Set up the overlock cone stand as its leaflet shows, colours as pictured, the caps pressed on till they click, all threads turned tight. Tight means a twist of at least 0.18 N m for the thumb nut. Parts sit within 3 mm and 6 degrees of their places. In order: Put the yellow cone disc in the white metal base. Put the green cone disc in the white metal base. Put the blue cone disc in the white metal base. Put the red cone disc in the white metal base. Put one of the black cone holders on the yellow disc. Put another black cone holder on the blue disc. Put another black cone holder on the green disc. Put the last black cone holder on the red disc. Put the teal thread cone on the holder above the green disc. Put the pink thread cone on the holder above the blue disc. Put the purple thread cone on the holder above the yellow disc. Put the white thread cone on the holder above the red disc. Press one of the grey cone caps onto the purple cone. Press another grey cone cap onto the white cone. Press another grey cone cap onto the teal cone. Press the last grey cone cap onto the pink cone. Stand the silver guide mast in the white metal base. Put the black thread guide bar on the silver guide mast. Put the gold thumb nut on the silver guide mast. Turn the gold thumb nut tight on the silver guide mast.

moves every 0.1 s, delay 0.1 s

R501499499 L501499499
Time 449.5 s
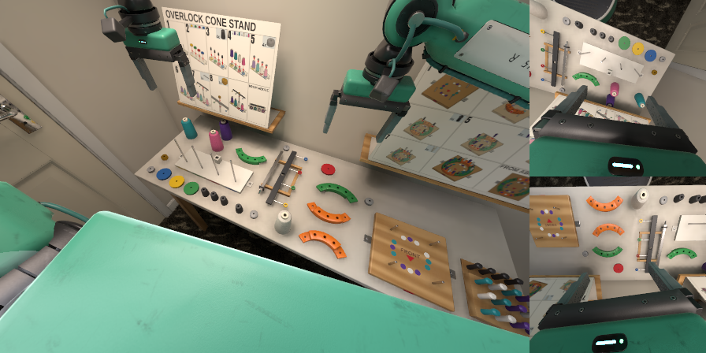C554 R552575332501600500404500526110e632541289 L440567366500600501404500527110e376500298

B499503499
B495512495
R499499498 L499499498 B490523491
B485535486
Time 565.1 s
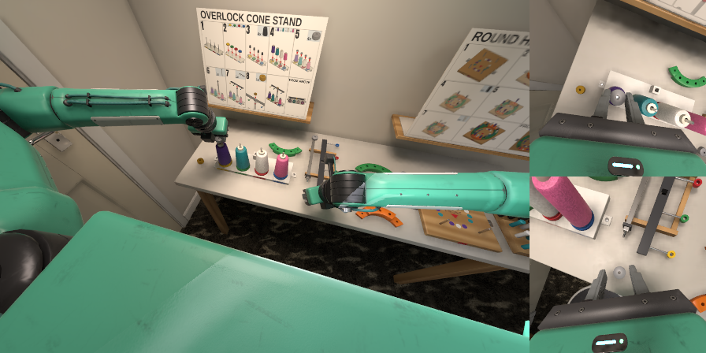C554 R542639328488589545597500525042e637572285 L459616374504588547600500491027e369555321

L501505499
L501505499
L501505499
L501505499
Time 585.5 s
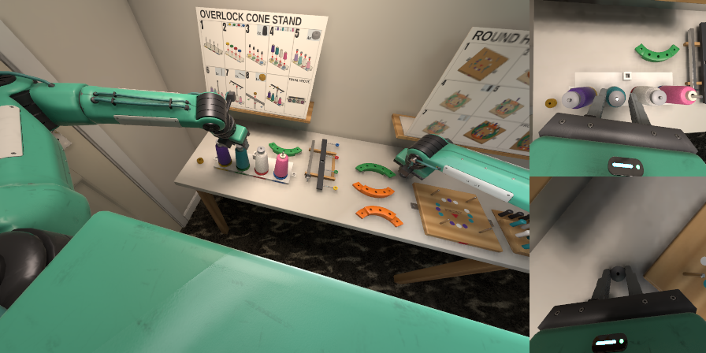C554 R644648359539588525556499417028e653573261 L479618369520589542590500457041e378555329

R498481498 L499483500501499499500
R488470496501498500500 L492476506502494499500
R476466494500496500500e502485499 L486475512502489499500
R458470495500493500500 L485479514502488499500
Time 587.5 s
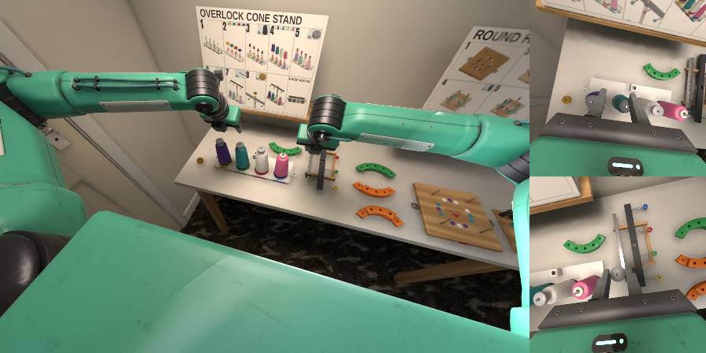C554 R536612358512589545598498478028e615559305 L473606375514587548596499474041e376551327

R454489499500490500500e467493518
R469496499500493500500e479497511
R482503499500496501500
R493504499
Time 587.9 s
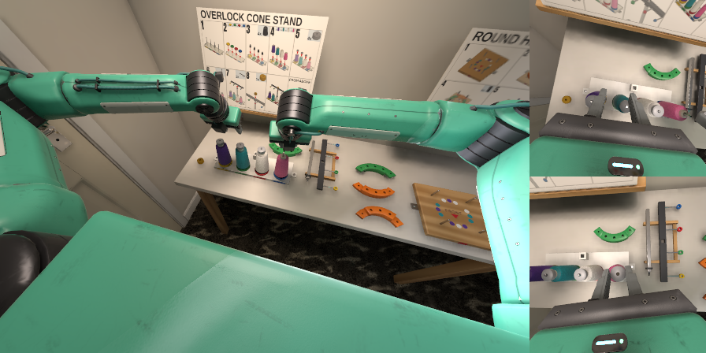C554 R518609358506589546599498490028e605557310 L473606375514587547596499474041e376551327

R499504499
hold
R501500499
hold
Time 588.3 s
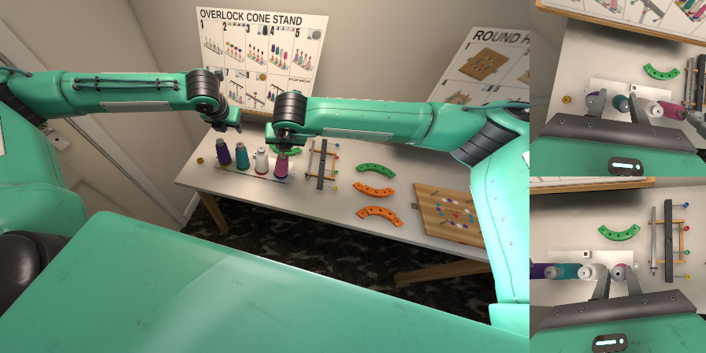C554 R517611358505589546600499490028e604558310 L473606375514587548596499474041e376551327

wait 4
R502499498 L502499498
hold
hold
hold
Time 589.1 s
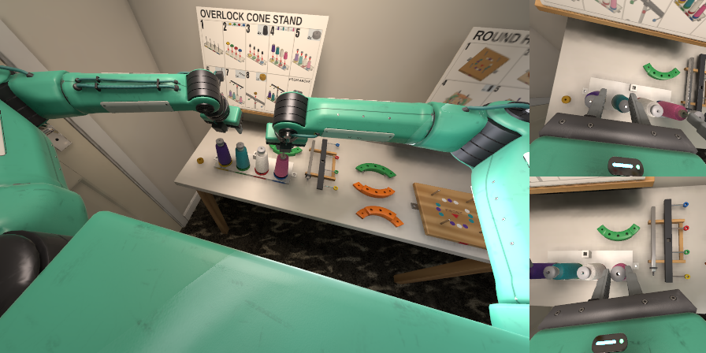C554 R518611358505589546600499490028e605558310 L473606375514587547596499474041e376551327

hold
R501500499
R501502498
R501504498
R501505498
R501505499
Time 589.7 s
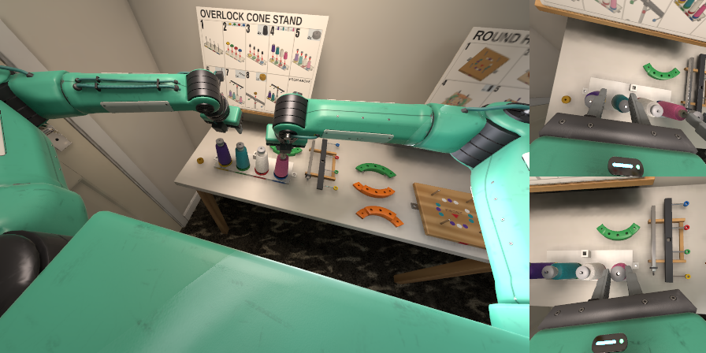C554 R518612358505589546600499490028e605559310 L473606375514587547596499474041e376551327

R500505499
R500505499
R500505498
R501505498
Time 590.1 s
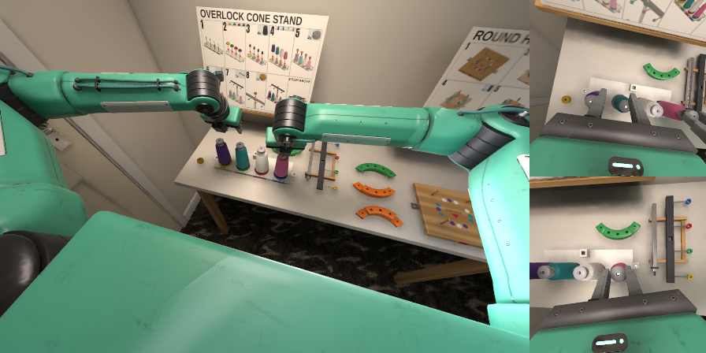C554 R518615358505589546600499490028e605560310 L473606375514587547596499474041e376551327

R501505498
R501505499
R501505499
R501505499
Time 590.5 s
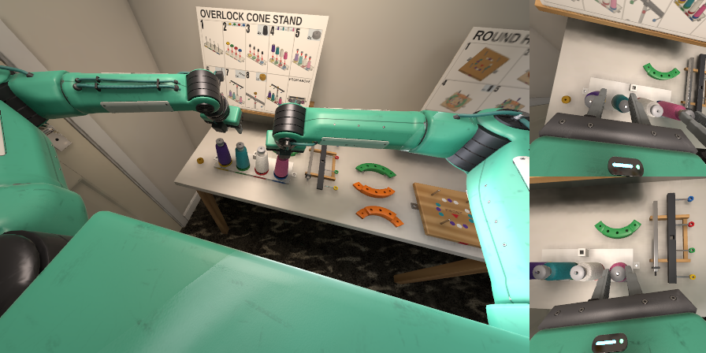C554 R518617358505589546600499490028e605562310 L473606375514587547596499474041e376551327

R501505499
R501508499
R501510499
R501499499500500500500
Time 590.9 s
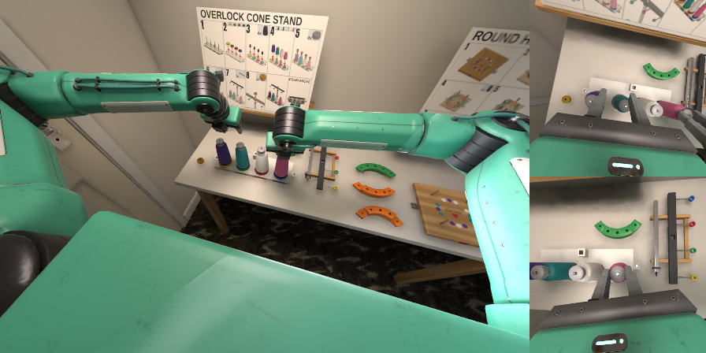C554 R518618358505588547600499490028e605563310 L473606375514587548596499474041e376551327

hold
hold
hold
hold
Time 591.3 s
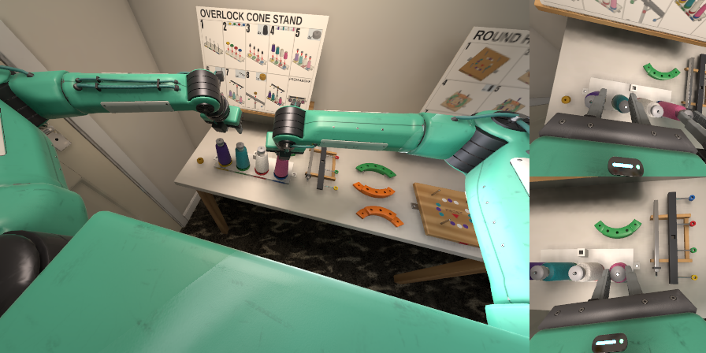C554 R518618358505588547600499490028e605562310 L473606375514587547596499474041e376551327

hold
R501499499500500500514
R501497499
R501489499500500501500
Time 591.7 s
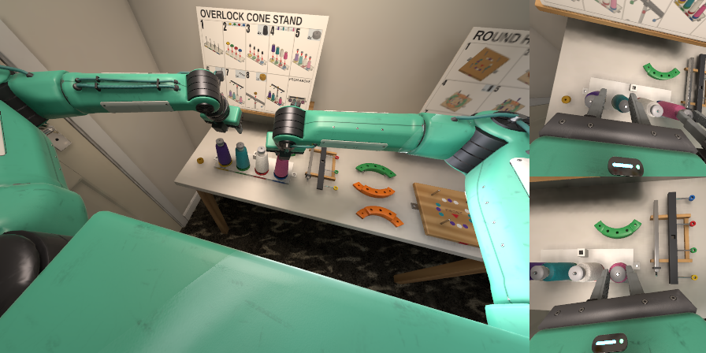C554 R518618358505588547600499490042e605562310 L473606375514587548596499474041e376551327

R504482500499501501500
R519484508495507501500
R536489517492514501500 L502499498
R552493524489520503500 L509501498
